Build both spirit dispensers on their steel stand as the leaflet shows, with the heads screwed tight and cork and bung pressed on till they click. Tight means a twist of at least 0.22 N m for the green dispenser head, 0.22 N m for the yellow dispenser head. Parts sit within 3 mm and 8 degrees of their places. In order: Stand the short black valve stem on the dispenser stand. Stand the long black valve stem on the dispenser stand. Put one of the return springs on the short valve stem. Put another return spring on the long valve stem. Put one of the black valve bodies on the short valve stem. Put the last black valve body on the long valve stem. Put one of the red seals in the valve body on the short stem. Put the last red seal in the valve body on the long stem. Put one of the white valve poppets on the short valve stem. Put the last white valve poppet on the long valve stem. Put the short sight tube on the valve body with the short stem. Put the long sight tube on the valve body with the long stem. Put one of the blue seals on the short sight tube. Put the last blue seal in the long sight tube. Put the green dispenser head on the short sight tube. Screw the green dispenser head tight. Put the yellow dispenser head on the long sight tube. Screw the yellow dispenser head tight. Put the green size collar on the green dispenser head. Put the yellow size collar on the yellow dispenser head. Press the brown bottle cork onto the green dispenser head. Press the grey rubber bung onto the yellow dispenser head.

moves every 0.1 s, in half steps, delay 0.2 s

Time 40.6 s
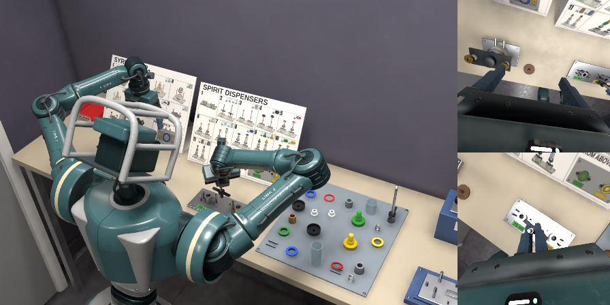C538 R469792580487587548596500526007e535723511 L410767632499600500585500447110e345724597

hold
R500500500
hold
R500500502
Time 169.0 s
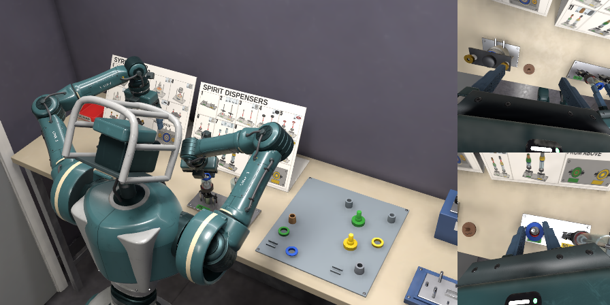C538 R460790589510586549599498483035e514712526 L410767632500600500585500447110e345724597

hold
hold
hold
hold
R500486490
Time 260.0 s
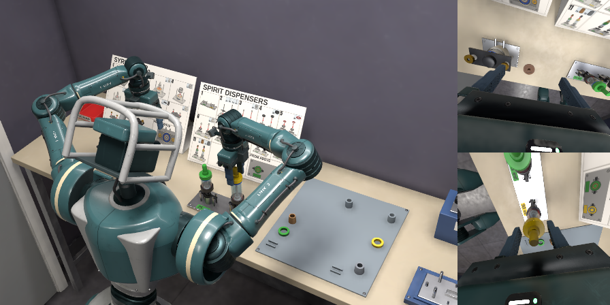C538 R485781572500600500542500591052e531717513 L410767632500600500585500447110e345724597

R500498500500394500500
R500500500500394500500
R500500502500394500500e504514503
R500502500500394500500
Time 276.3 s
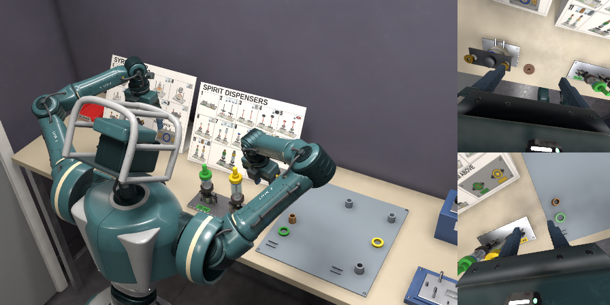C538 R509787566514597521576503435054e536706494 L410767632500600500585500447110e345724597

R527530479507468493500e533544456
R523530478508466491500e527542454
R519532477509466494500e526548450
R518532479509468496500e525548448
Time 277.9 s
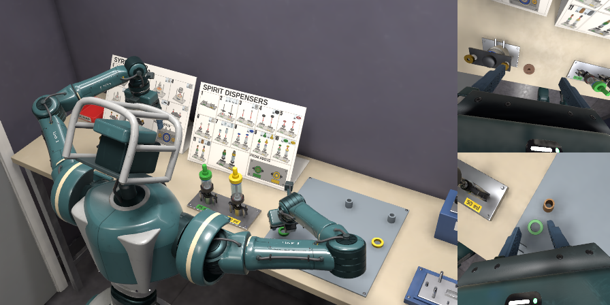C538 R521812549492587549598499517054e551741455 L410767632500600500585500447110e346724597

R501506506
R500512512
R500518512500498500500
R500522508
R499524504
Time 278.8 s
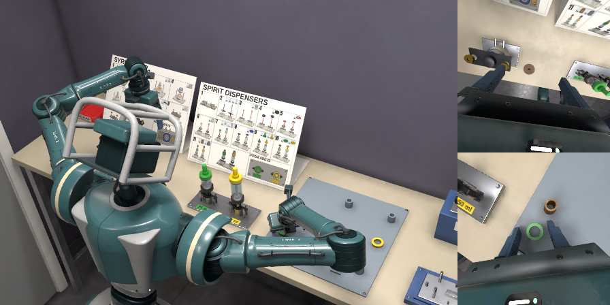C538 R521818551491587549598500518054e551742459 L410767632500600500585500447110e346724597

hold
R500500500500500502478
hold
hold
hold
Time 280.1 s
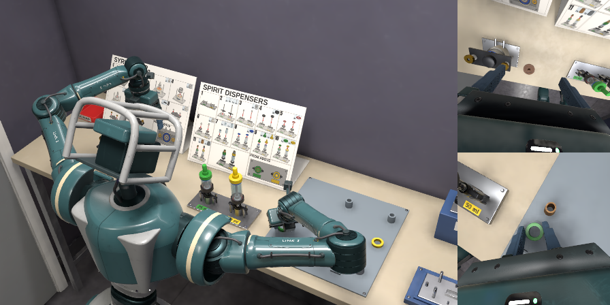C538 R520812552492587549599500517035e551741458 L410767632500600500585500447110e346724597

R450412506500510500500
R450412506500510500500
R450412506500510500500e496452532
R450412506500510500500e491442535
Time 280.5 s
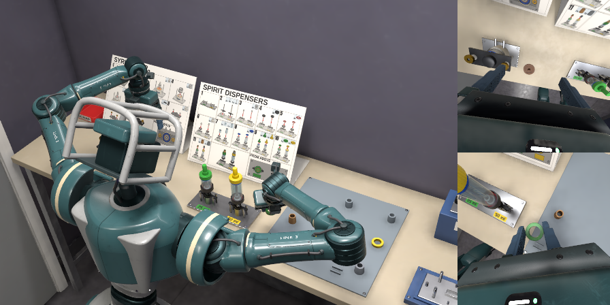C538 R510793553495587550599500510035e551736460 L410767632500600500585500447110e346724597

R447414508500510500500e486438540
R445418511500510500500e481438545
R435432518500510500500e473436562
R423454529500510500500e463434582
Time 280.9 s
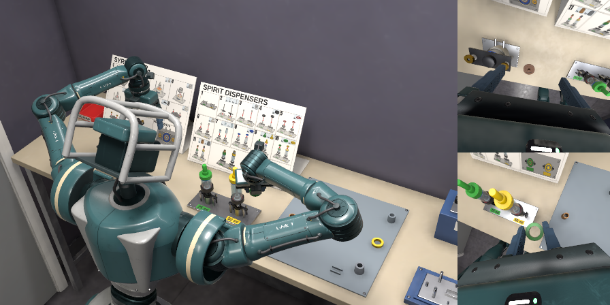C538 R499774554499587550600499502035e549724468 L410767632500600500585500447110e345724597

R415478540500510502500e450438598
R413496548500510502500
R418512555502510500500
R424522562502510500500
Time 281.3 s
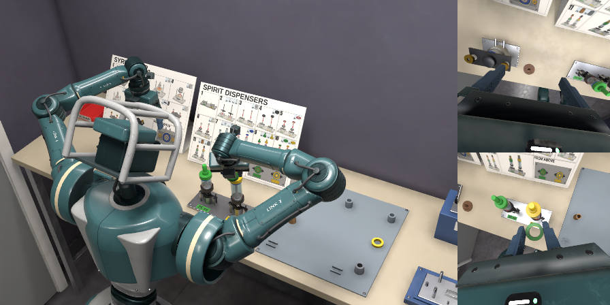C538 R481765561503587549600500494035e541710485 L410767632499600500585500447110e345724597

R430528566500510500500
R438530567502508500500e430498586
R450528557502506500500
R466520540502506500500
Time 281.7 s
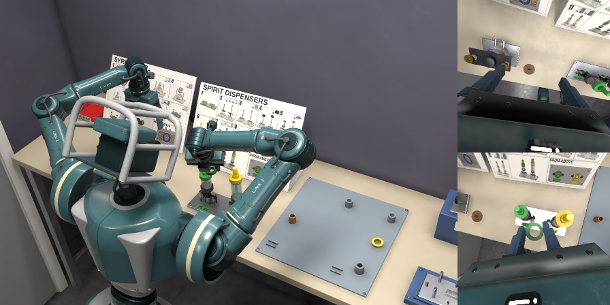C538 R465771574507587549599499486035e526705508 L410767632499600500585500447110e345724597

R481510523
R494502509
hold
R502500500
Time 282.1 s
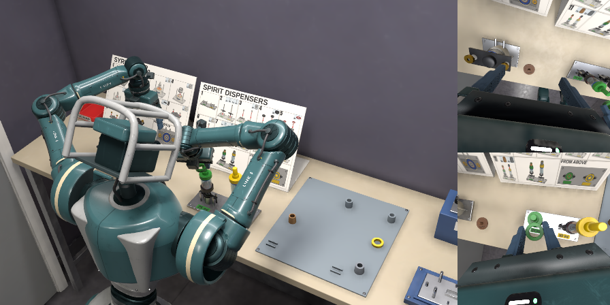C538 R458774582509587549599500483035e517705519 L410767632500600500585500447110e345724597

hold
hold
R505500515498500502500
R509502528
R508506532
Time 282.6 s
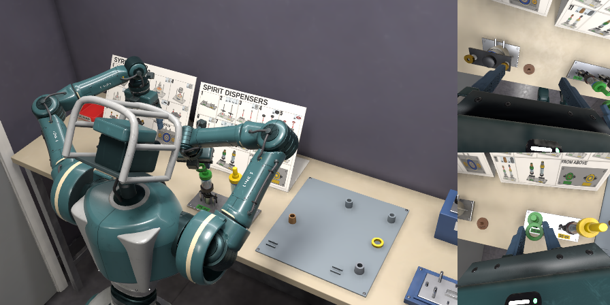C538 R458774582509586550599500483035e517705519 L410767632500600500585500447110e345724597

R507506528500500502500
R504504519
R502506509
R500512502
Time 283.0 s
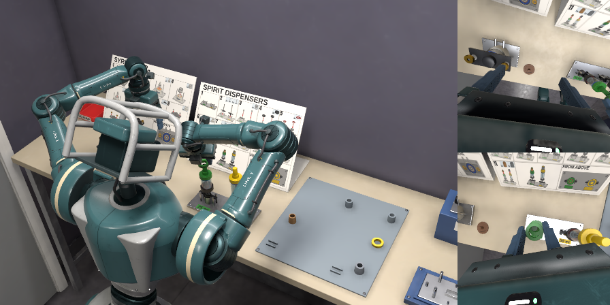C538 R460775588507587548599501483035e517708521 L410767632500600500585500447110e345724597

R500518500
R500532500
R500542500
R498536500
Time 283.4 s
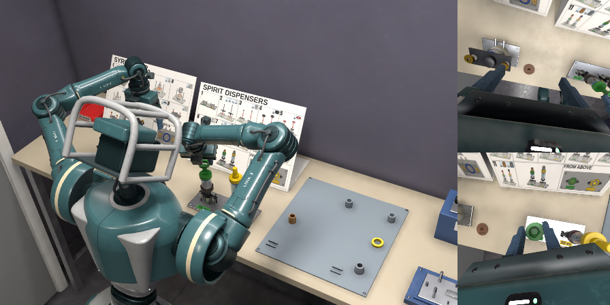C538 R460777590507587548599501483035e517710522 L410767632500600500585500447110e345724597

R500522500e497504505
R500512500
R500506500
R500504498
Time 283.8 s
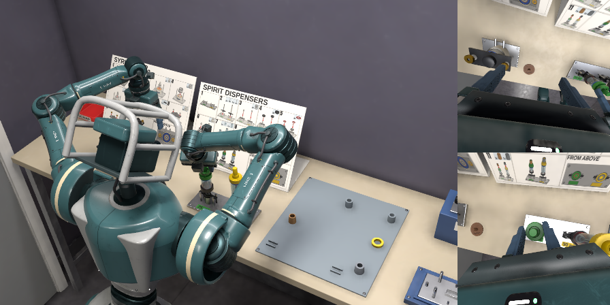C538 R460785590507587548599501483035e516713525 L410767632500600500585500447110e345724597

hold
R500502500
hold
R500502500498500500513
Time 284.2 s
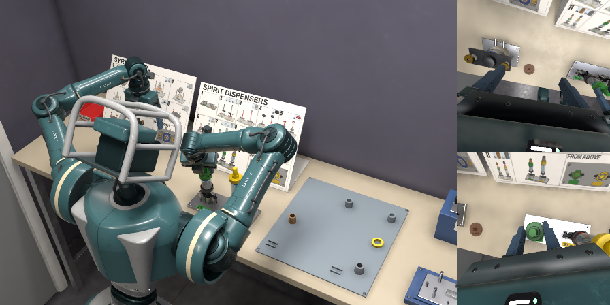C538 R460786590507587549599501483035e516713525 L410767632500600500585500447110e345724597

hold
hold
hold
hold
hold
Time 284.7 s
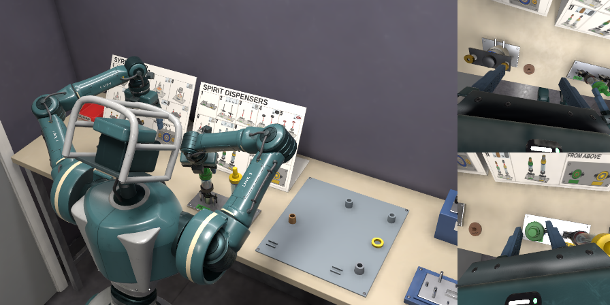C538 R460786590507587548599501483048e516713525 L410767632500600500585500447110e345724597

R498486491
R498472479
R498464457
R501462435
R527466426
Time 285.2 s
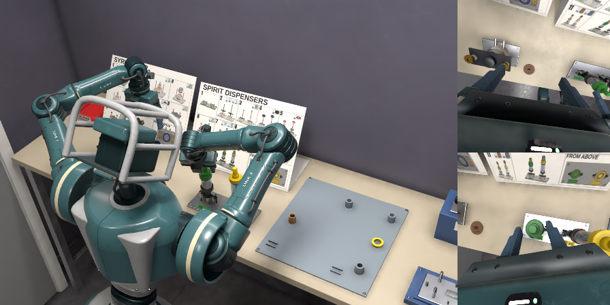C538 R460783588507588548599501483048e517711523 L410767632500600500585500447110e345724597

R555470429500500500500e556480423
R571474432e565488411
R574474433e566498403
R576474434e563508396
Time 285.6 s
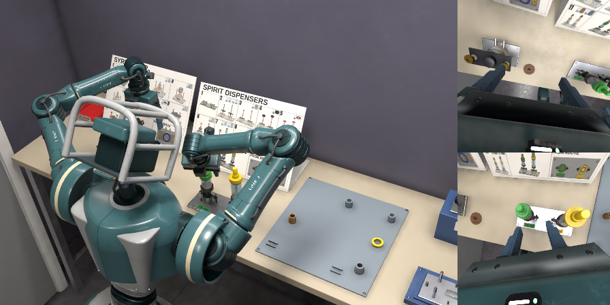C538 R465775573507587548599501483048e525706511 L410767632500600500585500447110e345724597

R578476434e559518389
R582478437498500498500
R585480440
R589484444
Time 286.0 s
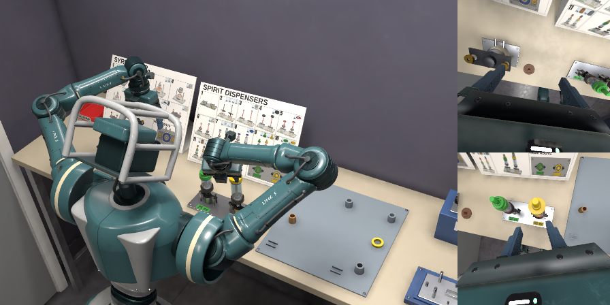C538 R482769558507587549599501483048e538707489 L410767632500600500585500447110e345724597

R590488449500500500503
R593492453
R598496458
R599502465
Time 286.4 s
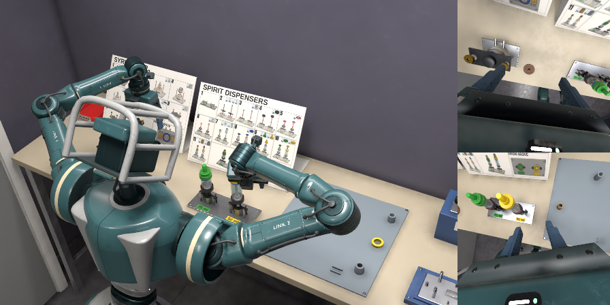C538 R501766546508587549599501483051e547719463 L410767632500600500585500447110e345724597

R600508469
R601516473
R598524477
R596536480
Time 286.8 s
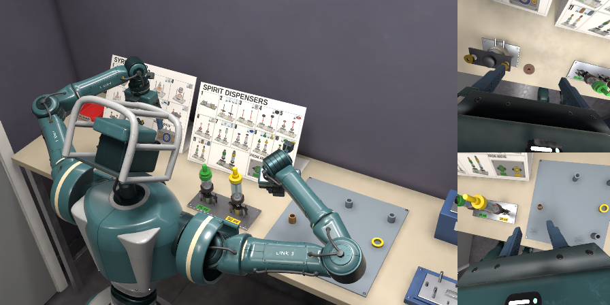C538 R522766538507587549599501484051e547735443 L410767632500600500585500447110e345724597

R593546486
R589554493
R584560496
R580564498
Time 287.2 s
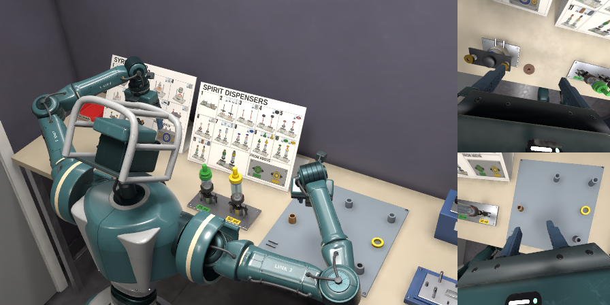C538 R543773533507587549599501484051e543744433 L410767632500600500585500447110e345724597

R580568500
R580568500
R580566500
R579566502
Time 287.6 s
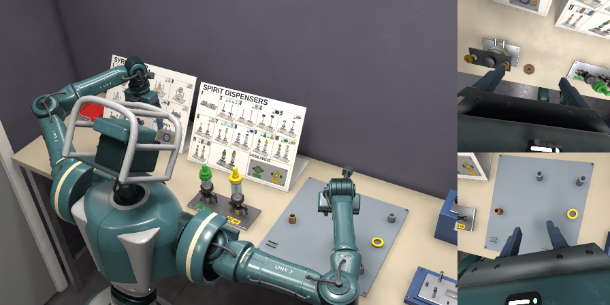C538 R562787533507587549599501483051e543746432 L410767632500600500585500447110e345724597

R579564502
R578564499500500498500
R571560500
R555546501e511494535
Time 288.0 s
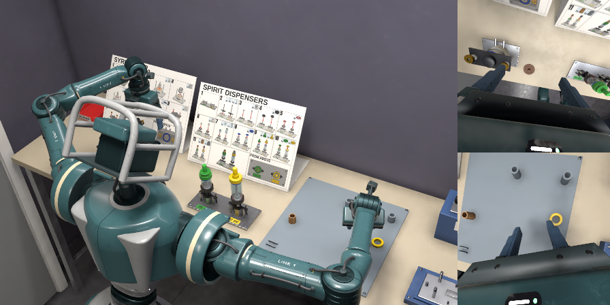C538 R579802533507587549599501483051e545746437 L410767632500600500585500447110e345724597

R534528503e507492526
R516510503
R504502501
hold
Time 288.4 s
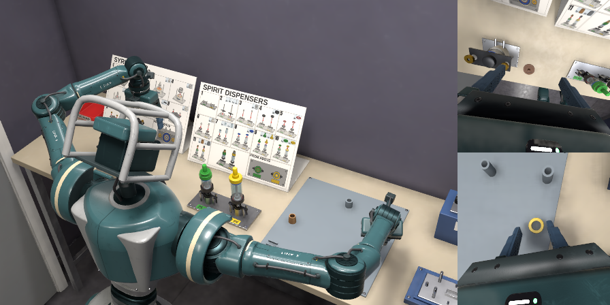C538 R592812533508587549599500484051e548744444 L410767632500600500585500447110e345724597

hold
R500504508
R501510515
R501518515
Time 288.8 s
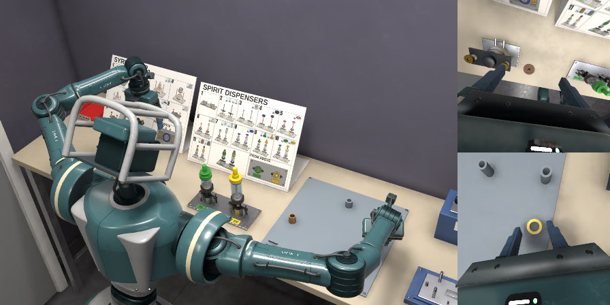C538 R592812533508587549599500483051e548744444 L410767632500600500585500447110e345724597

R500524508
R502522502
R502516502
R500510500
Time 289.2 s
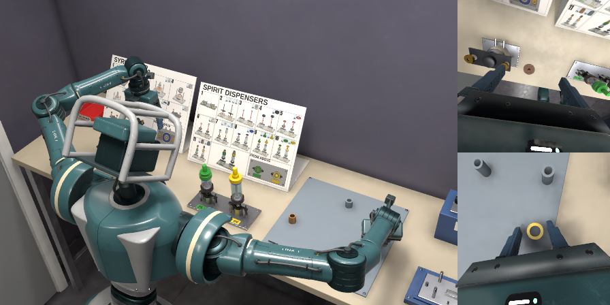C538 R592817535508587549599500483051e549745448 L410767632500600500585500447110e345724597

hold
hold
hold
R500500500500502498481
hold
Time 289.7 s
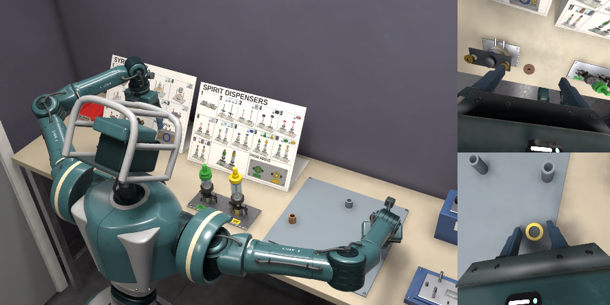C538 R593818535508587549599500483051e549745449 L410767632500600500585500447110e345724597

R498500500500500500500
hold
hold
hold
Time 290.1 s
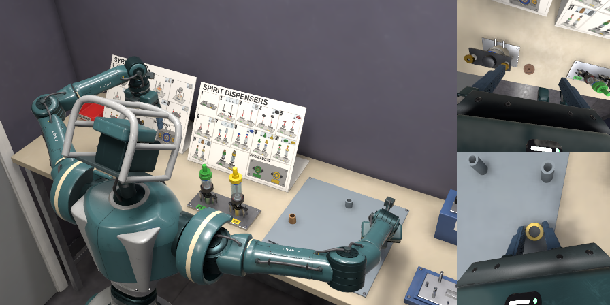C538 R592818535509587549598500483035e549745448 L410767632500600500585500447110e345724597

R500492500500500500496
R500478500
R484464501
R458458498
R431458497
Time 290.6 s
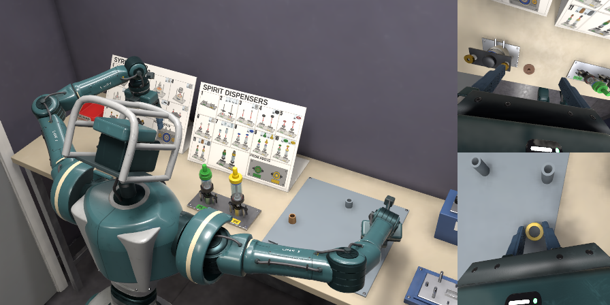C538 R592816535509587549599500483035e549745448 L410767632500600500585500447110e345724597

R413462497
R406464502
R404464509502500502500
R405462518
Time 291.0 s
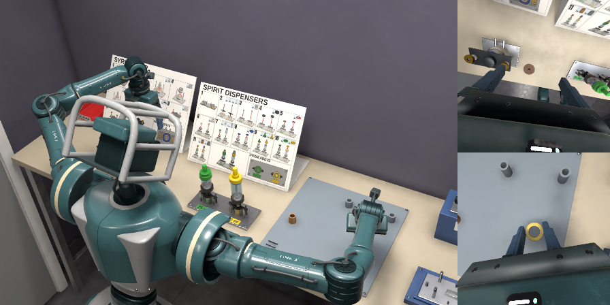C538 R579807535510587549598499483035e546745439 L410767632500600500585500447110e345724597

R407462524
R409460527
R409460527
R409462527e510476533
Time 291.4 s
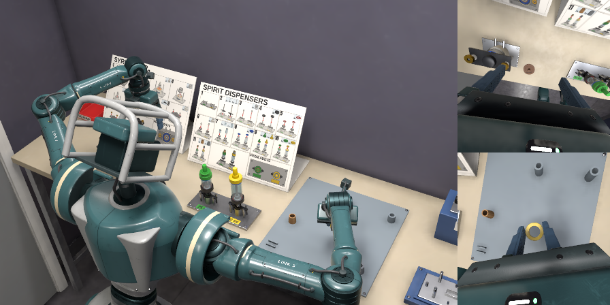C538 R558799538509586550598500482035e545745436 L410767632500600500585500447110e345724597

R409462527e513466537
R409460527e513464547
R407462526
R409460527
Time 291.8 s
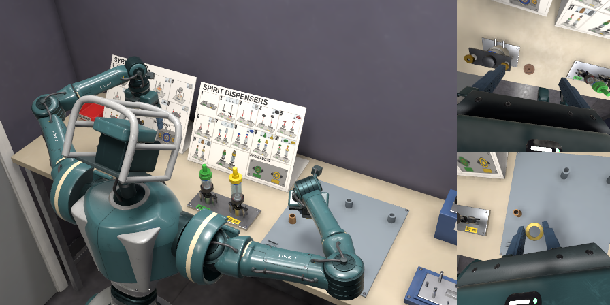C538 R538790544509586550598500482035e547740442 L410767632499600500585500447110e345724597

R409460527
R411462527
R411462529
R412460533e484436591
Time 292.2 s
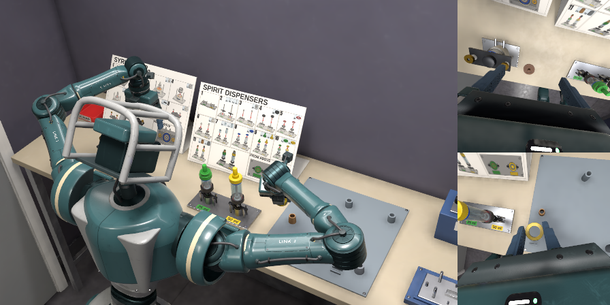C538 R518782549509587549598500482035e549731457 L410767632499600500585500447110e346724597

R413460538e473434593
R420460545e466442591
R425462548e460450586
R440466545e462460570
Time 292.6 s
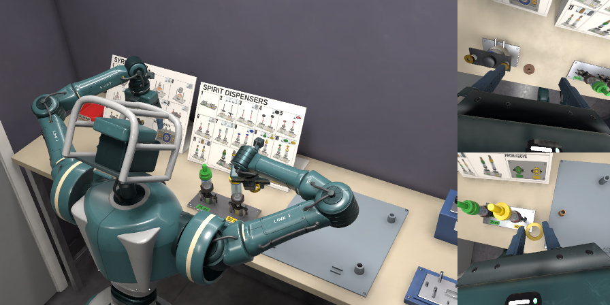C538 R498773557509587549598500482035e546718477 L410766632500600500585500447110e345724597

R459476533
R478488518
R493496507
hold
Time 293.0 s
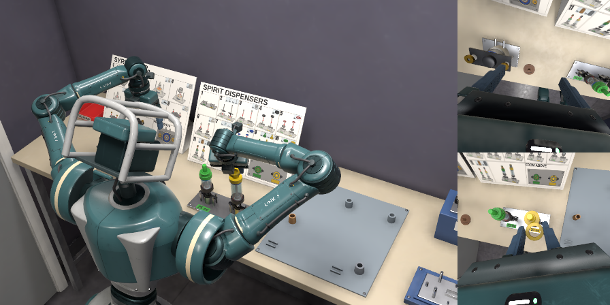C538 R485766566509587549598500483035e538709492 L410767632500600500585500447110e345724597

hold
R505500515
R509502528498500498500
R508504532
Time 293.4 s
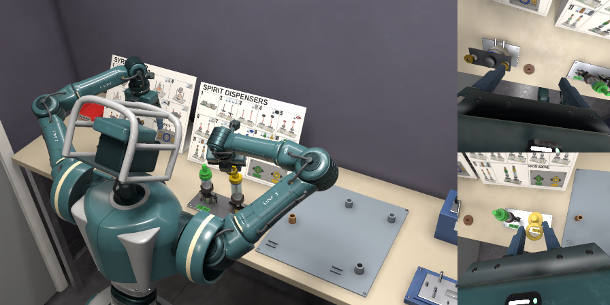C538 R484765567508587549599500483035e538708493 L410767632500600500585500447110e345724597

R507506528
R507506518
R502506509
R501510504
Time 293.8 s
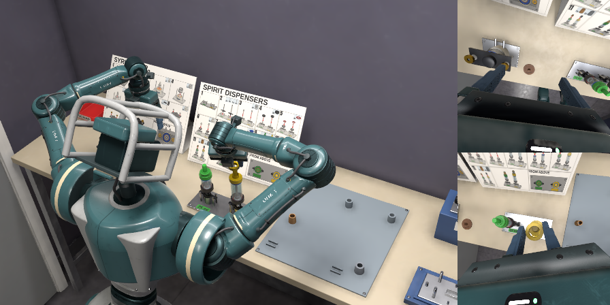C538 R485766573509587548598499483035e537709497 L410767632500600500585500447110e345724597

R500518500
R500532498
R500542500
R500536500
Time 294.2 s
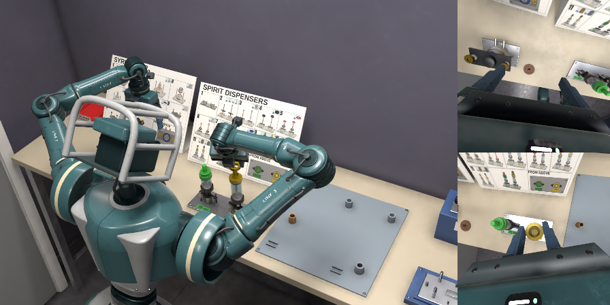C538 R486769574509587549599499483035e537711498 L410767632500600500585500447110e345724597

R498522500e497502505
R500512500
R500508498
hold
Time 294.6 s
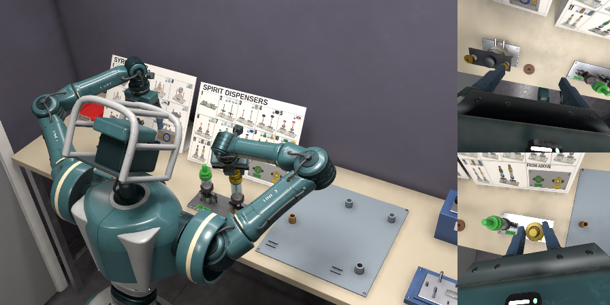C538 R486776574509587549599499483035e537713500 L410767632500600500585500447110e345724597

hold
R500500500498500500513
hold
R500500500500500500500
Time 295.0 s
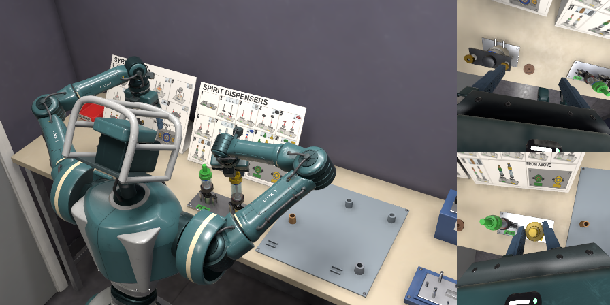C538 R486777574509587549598499483035e537713500 L410767632500600500585500447110e345724597

hold
hold
hold
R500486492
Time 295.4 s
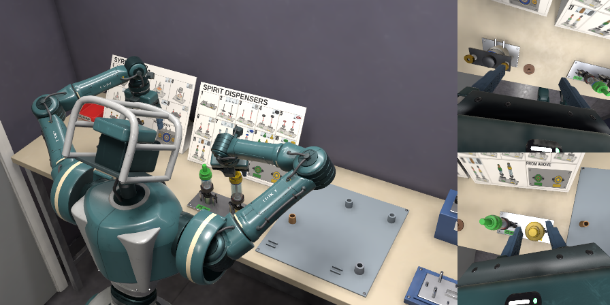C538 R486777574509587548598499483048e537713500 L410767632500600500585500447110e345724597

R498472479
R494470456
R498480436
R519512436
